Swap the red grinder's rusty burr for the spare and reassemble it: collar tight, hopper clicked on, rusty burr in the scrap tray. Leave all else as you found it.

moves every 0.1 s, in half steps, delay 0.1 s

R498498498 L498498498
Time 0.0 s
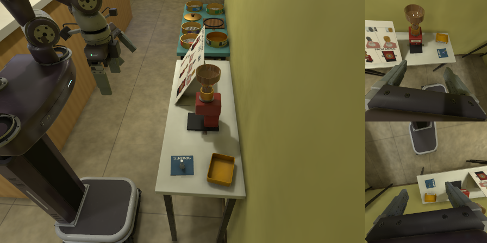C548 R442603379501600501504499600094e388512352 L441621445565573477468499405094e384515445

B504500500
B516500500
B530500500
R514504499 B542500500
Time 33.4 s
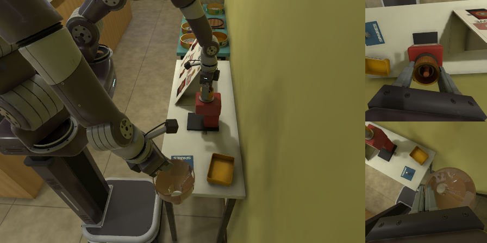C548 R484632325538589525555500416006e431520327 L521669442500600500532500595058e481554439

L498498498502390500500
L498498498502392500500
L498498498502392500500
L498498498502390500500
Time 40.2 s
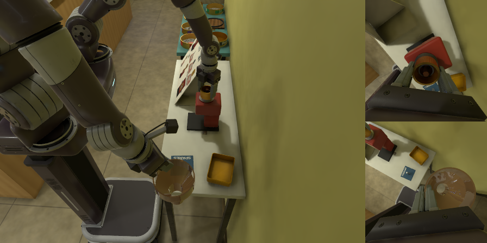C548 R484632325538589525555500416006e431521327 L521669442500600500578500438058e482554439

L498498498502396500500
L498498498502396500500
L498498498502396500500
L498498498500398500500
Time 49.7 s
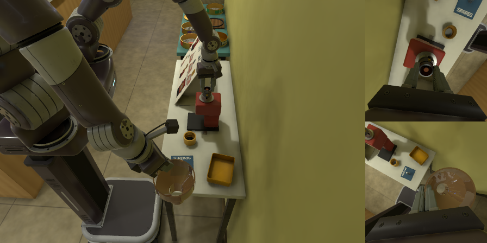C548 R484632325537589525555500416006e431521327 L521664442500600500401500488035e478549439

L503436468
L506478442500498500500
L509520426500496500500
L511552420500494500500
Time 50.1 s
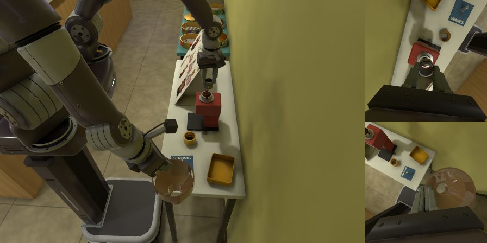C548 R483632325538589525554500416006e431521327 L521649437500600500401500487035e474541434

L507572426
L505582434498496498500
L504590446498494498500
L502594456
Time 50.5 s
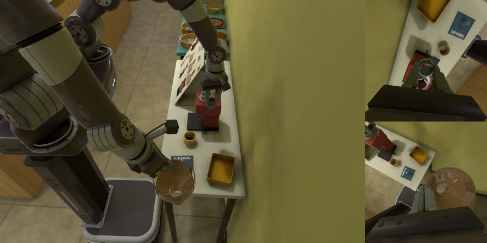C548 R484632325538589525555500416006e431521327 L524664418499600501401499483035e480553424

L502598464498496498500
L501602472498494498500
L501604480
L501602488500496496500
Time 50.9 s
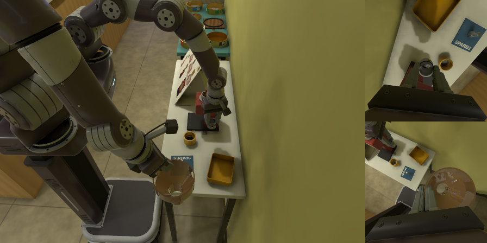C548 R484632325538589525554500416006e431521327 L525686410499600500402499479035e486573418

L500592494500496496500
L498576498498496498500
L498552500
L498530502
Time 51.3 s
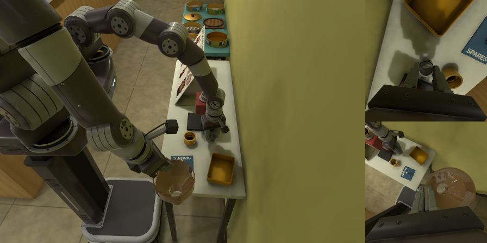C548 R484632325538589525554500416006e431520327 L525707408499600500403499476035e487593417

L498512502
hold
hold
hold
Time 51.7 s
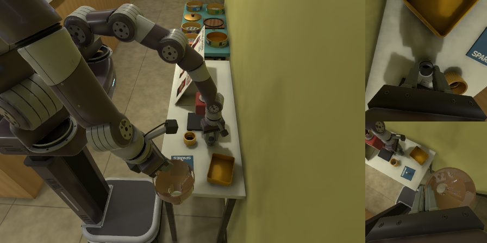C548 R483632325538589525555500416006e431521327 L525711408500600500403500476035e486597417

L498502502500500500519
hold
hold
hold
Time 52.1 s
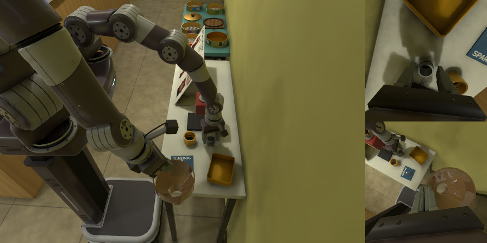C548 R484632325538589525555500416006e431521327 L525711408500600500403500476054e486597417

L500484500498498498500
L500460500498494498500
L498438500494486498500
L498424502490476498500
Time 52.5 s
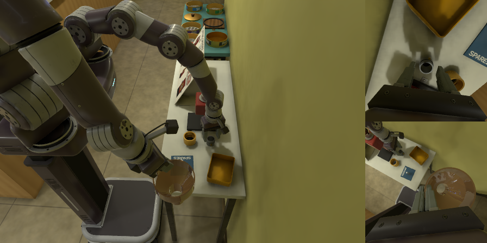C548 R484632325537589525555500416006e431521327 L525706407501600499404501472054e487593417

L498418506486470497500
L498416510486468495500
L497418514486468493478
L497420520488468493500
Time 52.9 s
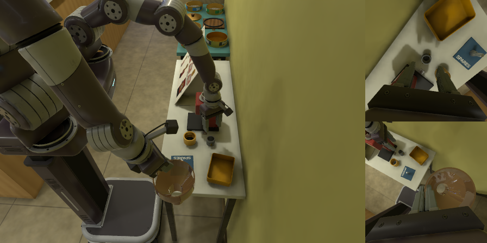C548 R484632325537589525555500416006e431521327 L526688409507599489413501452054e485574421

L497422528488468493500
L495424534488466493500
L492430544488468491500
L492436554490468490500
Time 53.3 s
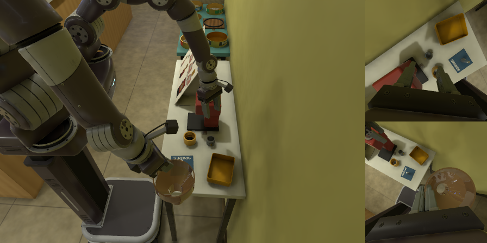C548 R484632325537589525555500416006e431521327 L525671415517597483427501431040e480558427

L491444560490468490500
L489454568490468490500
L489466574492468490500
L489478576492468490500
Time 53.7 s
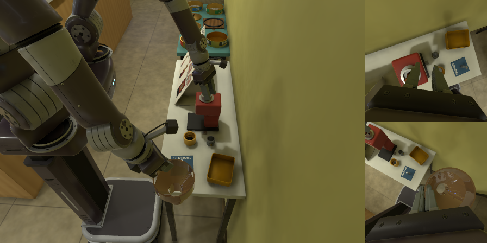C548 R484632325537589525555500416006e431521327 L523660429530594482446500416032e470548436

L489500564494474490500
L492524540498482492500
L495538520500488496500
L498536508
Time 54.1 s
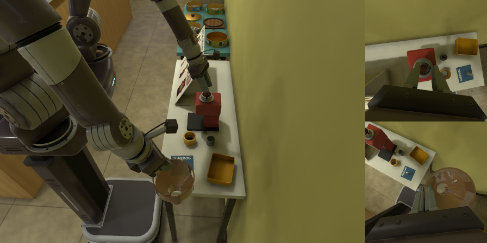C548 R483632325538589525554500416006e431521327 L522662441539591484462500408032e462551443

L498524502
L496510500
hold
hold
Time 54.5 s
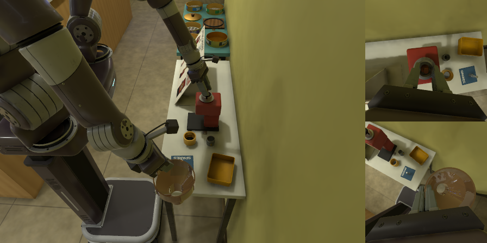C548 R484632325537589525555500416006e431521327 L522667441539591485463500407032e462556443

L500498500500500500468
L500498500
hold
hold
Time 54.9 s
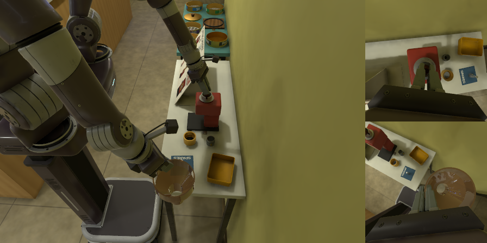C548 R484632325538589525555500416006e431521327 L522666441539591485463500407012e462556443

hold
hold
L498474500
L498452498
L498452490500504500500
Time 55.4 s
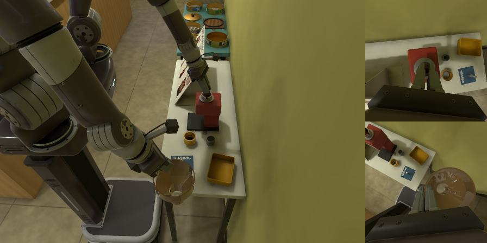C548 R484632325537589525555500416006e431521327 L522663441539591485463500407011e462554443

L501468478500506500500
L506494452498512500500
L511516426498520500500
L514528413500524500500
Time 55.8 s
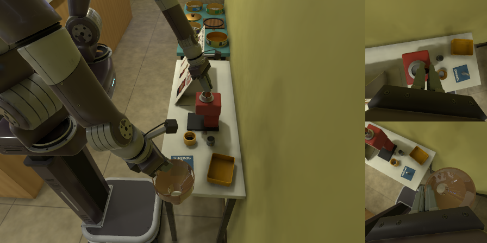C548 R483632325538589525554500416006e431521327 L523659433538591482457500410011e462549441

L514532409500524500500
L512536406498524498500
L512540408498526498500
L512540408498526498500
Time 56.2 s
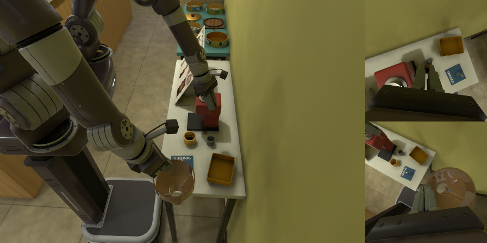C548 R484632325538589525554500416006e431521327 L526667413533591476441500419011e468556431

L514542409498524498500
L514544411498524498500
L512546410498526498500
L512546412498526498500
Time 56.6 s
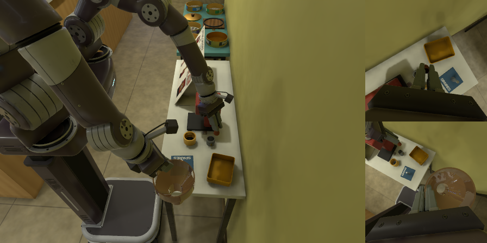C548 R484632325538589525554500416006e431521327 L529678392528591470426500432011e474567421

L512548414498524498500
L511550418500524498500
L511552426500524498500
L508546446498518498500
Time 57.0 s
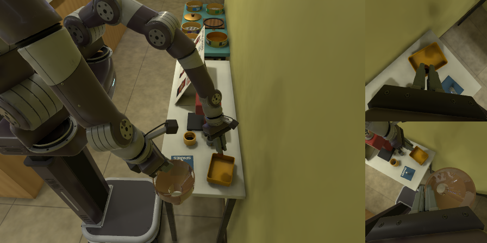C548 R484632325538589525554500416006e431521327 L532690374522591465415500447011e479580410

L503536468498512500500
L501518488
L500502498498502498500
L500496502
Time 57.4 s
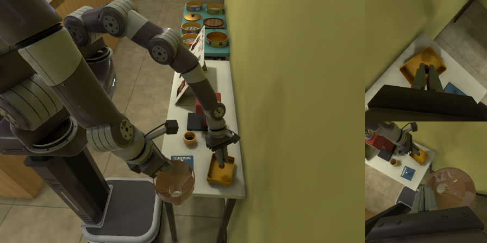C548 R484632325538589525555500416006e431521327 L533697367519591463411500454011e481590406

hold
L498502502
L498518500
L500536500
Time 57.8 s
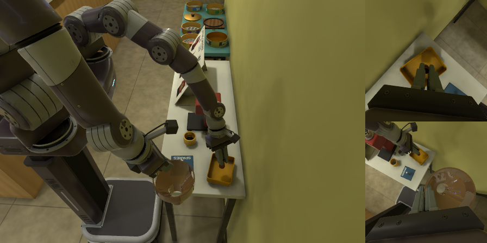C548 R484632325538589525555500416006e431521327 L533697367519591463411500455011e481591406

L500542500
L498540502
L498530502
L500518502
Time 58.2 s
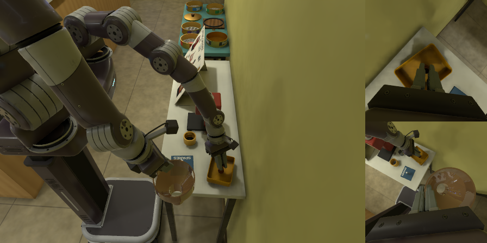C548 R484632325538589525554500416006e431521327 L533707367519591463411500455011e481600406

L498508502
hold
hold
L496502504500500500520
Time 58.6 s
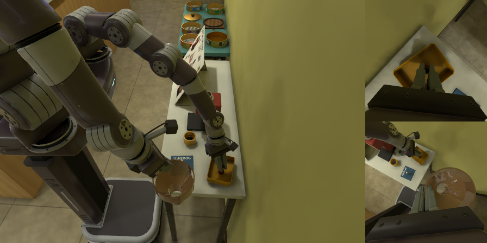C548 R483632325538589525555500416006e431521327 L533708367520591463411500455011e480603406

R498498502
L498502502
hold
L498492502
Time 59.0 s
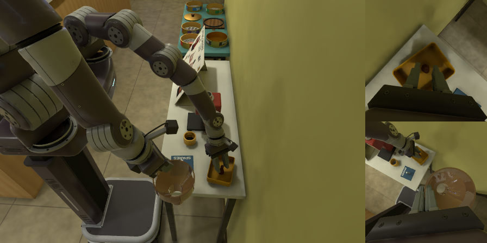C548 R484632325538589525555500416006e431521327 L533709367519591463411500455031e480603406

L496470502500502500500
L490450502500506502500
L470450505500520502500
L446460510502532500500
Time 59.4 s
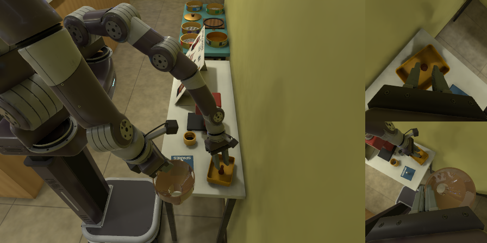C548 R484632325537589525555500416006e431521327 L532702367518591462409500458031e481597406

L429470513502536500500
L421478513500538502500
L421486513500538502500
L419490515502538502500e476480507
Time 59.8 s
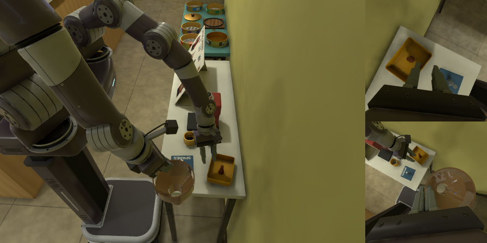C548 R483632325537589525555500416006e431521327 L517696370508591459401501484031e477587408

L419492515502540502500
L419496515500540502500
L421506515500538502500
L429512513502536502500
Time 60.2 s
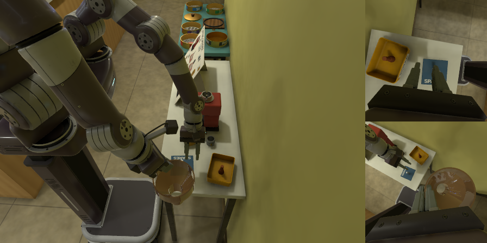C548 R483632325537589525555500416006e432520327 L500695372496592460401501513031e471582409

L447518512502530502500
L468522507500520502500
L486514503500510502500
hold
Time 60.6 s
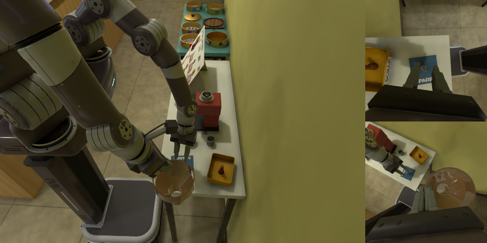C548 R483632325538589525554500416006e431520327 L491699374488592462405500531031e469584409

L498498502
hold
hold
hold
L502516502
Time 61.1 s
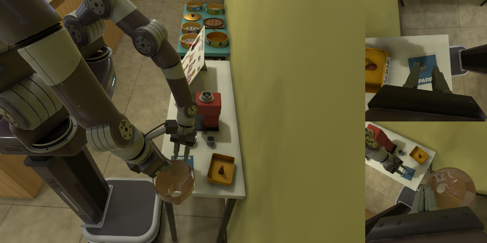C548 R483632325538589525555500416006e431520327 L491700374487592463405500532031e470585409

L504534502
L502538502
L500532502
L498518502
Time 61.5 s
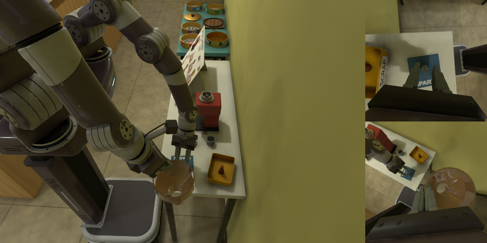C548 R484632325538589525554500416006e431520327 L491707374486592463405499532031e471591409

hold
hold
L498498502500500498468
hold
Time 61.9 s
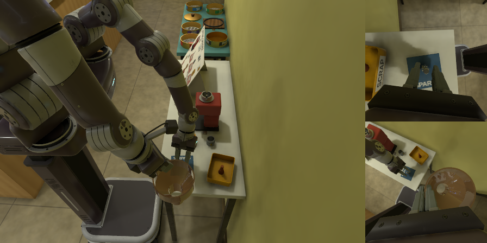C548 R483632325538589525555500416006e431520327 L491708374487592463405500532031e471593409

hold
hold
hold
hold
L500474502500494500500
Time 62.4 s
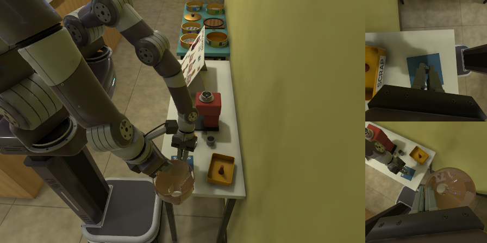C548 R484632325538589525555500416006e431520327 L491708374487592463405500532011e470593409

L500450504500488500500
L504436510500478500500
L507430516500468502500
L513430527500466502500
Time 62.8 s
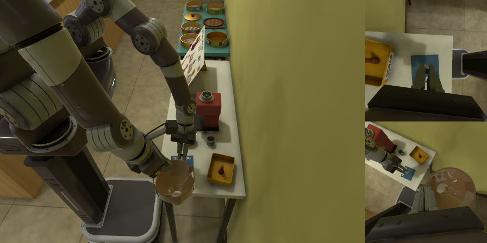C548 R484632325537589525555500416006e432520327 L492697376493592461402501519011e469584410

L517434535500466500500
L518438541500464500500
L522444547500464502500
L524448553500464502500
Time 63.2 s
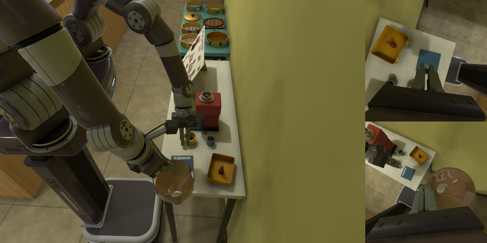C548 R484632325537589525555500416006e432521327 L496683384504592460400501492011e465570416

L524452557502464500500
L526456559502464500500
L525458561500464500500
L527462563500464500500
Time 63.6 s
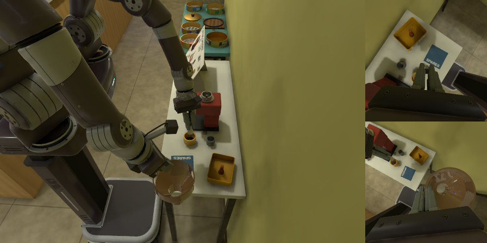C548 R484632325538589525555500416006e432521327 L502673396514592463406500465011e463560423

L527464563502464500500
L527466565502464500500
L527468567500464500500
L529470567500464500500
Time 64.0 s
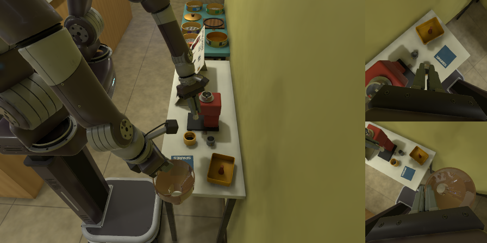C548 R484632325538589525555500416006e432521327 L508666408522592467417500444011e462553430

L529470567502464500500
L529472569502464500500
L529474571502464500500
L529478571502464500500
